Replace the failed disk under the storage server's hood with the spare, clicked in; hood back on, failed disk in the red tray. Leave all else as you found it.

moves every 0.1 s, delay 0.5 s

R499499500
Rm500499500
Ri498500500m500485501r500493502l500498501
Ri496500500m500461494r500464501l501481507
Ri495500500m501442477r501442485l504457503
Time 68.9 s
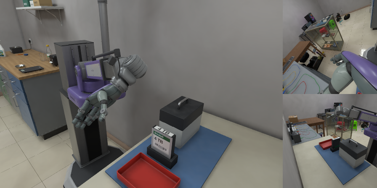C525 R463573355483545412417540537093t515490622i521603619m504605623r487605619l472601598e484548410

Rm502449466r503439464l509440482
Rm502470470r504461462l509451468
Ri499500500r503484472l507474470
Rm501497493l503492483
Rl501499495
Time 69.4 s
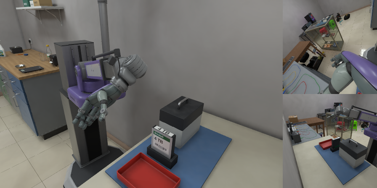C525 R463573355483545412416540537091t515490622i519603619m504588623r487594622l472597601e484548410

Rr500499497l501499498 B496500500
Rl501500499 B489500500
B484500500
R498499502 B487500500
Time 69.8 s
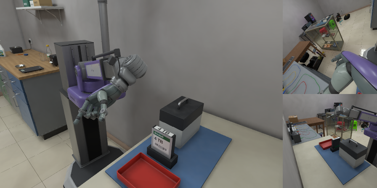C525 R463573355483545412417540537065t515490622i516603619m506537588r491532582l481533575e484548410

hold
hold
hold
hold
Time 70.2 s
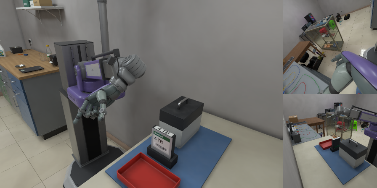C525 R461573357483545412416540537065t515490622i516603619m506537587r491531579l482532571e483548411

hold
hold
R501497500498499500500
R503494499496497501500
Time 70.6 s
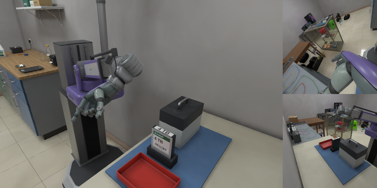C525 R460573359483545412416540537065t515490622i516603619m506537587r491531579l482532571e480548414

R507489498493494503500
R510485496489491504500
R513483495486489504500
R514483494485488504500
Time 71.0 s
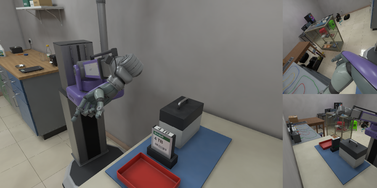C525 R460573359483545412416540537065t515490622i516603619m506537587r491531579l482532571e480548414

R515483494485487505500
R515485493485487505500
R515488493485487505500
R516491493485487505500
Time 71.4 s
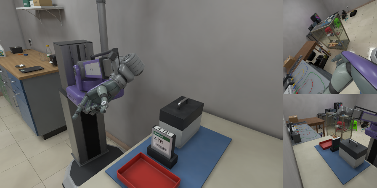C525 R463568357490534406412541524065t515490622i516603619m506537587r491531579l482532571e481549417

R516494493485486506500
R515496493486486506500
R515498493486486506500
R515499492486486505500
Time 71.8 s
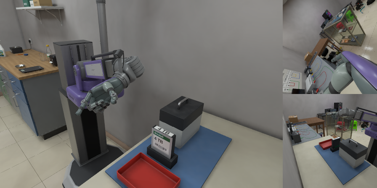C525 R471560354505514401407537500065t515490622i516603619m506537587r491531579l482532571e481552423

R515501492487485506500
R514502492488484506500
R514502493489484506500
R514502494490484507500
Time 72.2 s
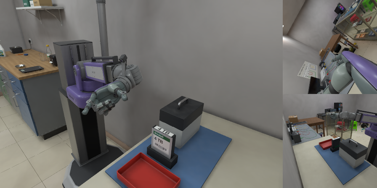C525 R478557351523495403407527476065t515490622i516603619m507537587r491531579l482532571e479560426

R514502494491484507500
R514501495493483508500
R513500496495482509500
R513499498497482510500
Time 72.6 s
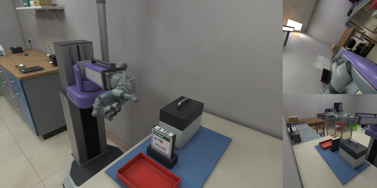C525 R486557348544481412413513453065t515490622i516603619m507537587r491531579l482532571e475568425

R513498500500482510500
R514496502502483510500
R513494505504484511500
R513492508506484512500
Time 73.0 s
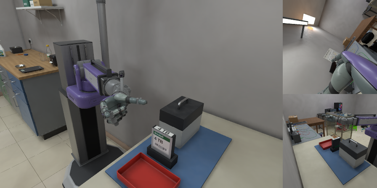C525 R492558346562477425423500436065t515490622i516603619m507537587r491531579l482532571e470574422

R512491511507485512500
R513491514508487513500
R515492518509489514500
R517492522510491515500
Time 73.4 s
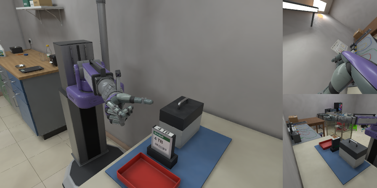C525 R499557347581486443442490419065t515490622i516603619m507537587r491531579l482532571e464573419

R520492527511493516500
R522492531512496516500
R523493536512499517500
R523494540511501517500
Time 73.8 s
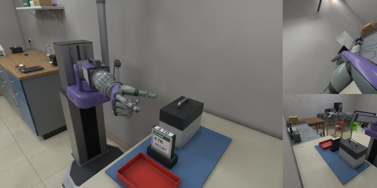C525 R506555352592508462463490408065t515490622i516603619m507537587r491531579l482532571e460564419

R524496544510503517500
R525498546510504516500
R525501549510505516500
R525504551510506516500
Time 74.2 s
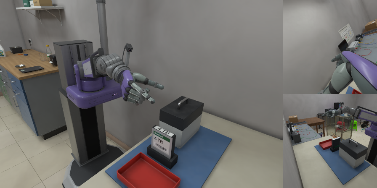C525 R514554364590533473472499404065t515490622i516603619m507537587r491531579l482532571e463550424

R525507552510508517500
R525509551509508517500
R525513551508508516500
R525517551508508516500
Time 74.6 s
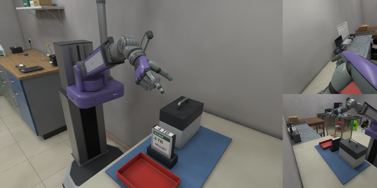C525 R524553382578557475466505406065t515490622i516603619m507537587r491531579l482532571e475538437

R524522550509509516500
R525525549509509516500
R524529546508509516500
R523532542507509516500
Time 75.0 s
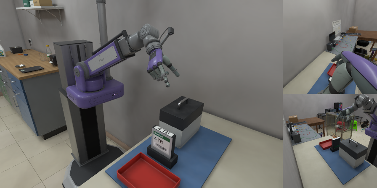C525 R533557403560576475453507412065t515490622i516603619m507537587r491531579l482532571e493532453

R520537529506507512500
R517540515505503507500
R511534503503501503500
R506522498
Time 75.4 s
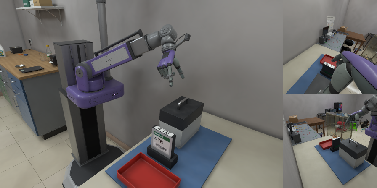C525 R540565421541588476442505419065t515490622i516603619m507537587r491531579l482532571e512532467

R502510498
hold
hold
hold
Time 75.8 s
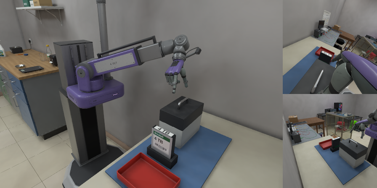C525 R549582434523595479433500426065t515490622i516603619m507537587r491531579l482532571e529541474

hold
hold
R498499499
hold
R498499500
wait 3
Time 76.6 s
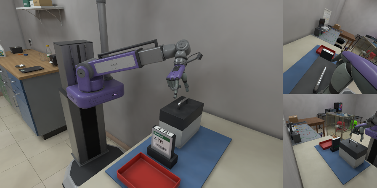C525 R550586433523595480433500426065t515490622i516603619m507537587r491531579l482532571e531546474

R501505498
R503512497500499501500
R504520496
R505523495
R504522495
R503516496
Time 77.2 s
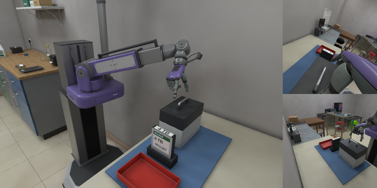C525 R549586433523595480433500426065t515490622i516603619m507537587r491531579l482532571e531546474

R501508499
hold
hold
R498499499501500500500
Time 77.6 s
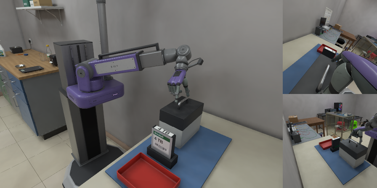C525 R551593432522596480433499425065t515490622i516603619m507537587r491531579l482532571e533552472

hold
R499499500
Rt500504500i500497501
R499499500t500507500i500494502
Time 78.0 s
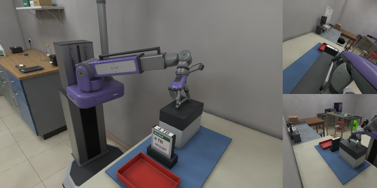C525 R553598431522595480433499425065t515490622i516603619m507537587r491531579l482532571e534556472

Rt500510500i500491503
Rt500510500i500501500
Rt500508501i500493502m500499499r500500498l501500499
Rt500516501i500483503m500498496r500499496l501499496
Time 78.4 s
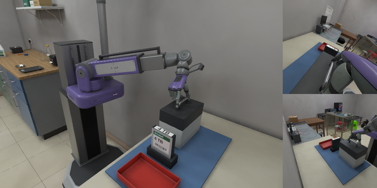C525 R552598431522596481433500425065t515490622i516603619m507537587r491531579l482532571e534556471

Rt501523501i501473504l502499496
Rt501524501m500498496r500499496l502499496
Rt501527500i501475503m500498496r500499496l502500496
Rm500498496r500499496l501499496
Rm500499496r500499496l501499496
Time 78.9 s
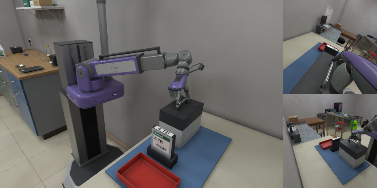C525 R553598431522596481433500425057t515497622i516602619m507537586r491531578l482532571e534556471

Rm500499496r500499496l501499496
Rm500499496r500499496
R499499500m500499496r500499496l500500497
R499494500m500499496r500499496
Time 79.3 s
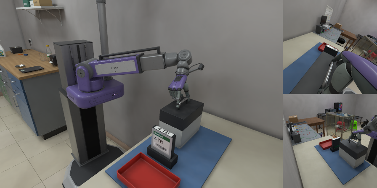C525 R552598431522596481433500425055t515496622i516598620m507534582r492530575l483531566e534556471

R499487500
R498474499m500500497r500500496l500501499
R499463498
R504456495
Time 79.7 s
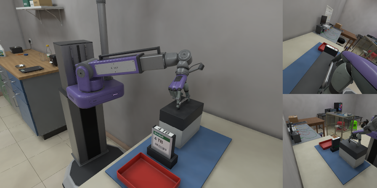C525 R552598431522596481433500425053t515497622i516598620m507532576r492529570l484530560e534556471

R511458489m500501498r500501497
R524471477
R535487466
R541497461
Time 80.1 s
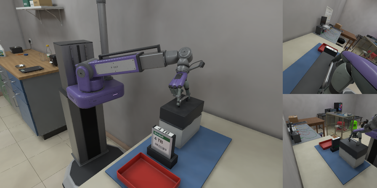C525 R553593431522596481433500425053t515497622i516598620m507532572r492528566l483530558e534552471

R541500461
R538508464499500499500
R534519467
R522535479
